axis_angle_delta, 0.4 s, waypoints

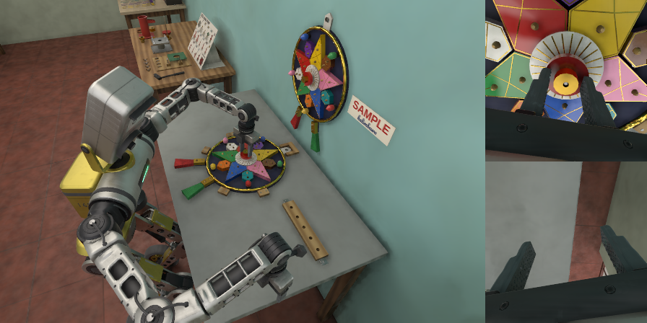R 506 -300 99, 0 0 -100, 62 -78 0, 80. L 445 300 67, -1 0 -100, 72 -69 -1, 37. Base. Camera 433 -613 900, 0 71 -70, 100 0 0

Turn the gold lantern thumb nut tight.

right position: 0.0 0.0 0.0
left position: 0.0 0.0 0.1; rotation: 0.01 0.00 1.00 51.7
base: 0.0 0.0 0.0
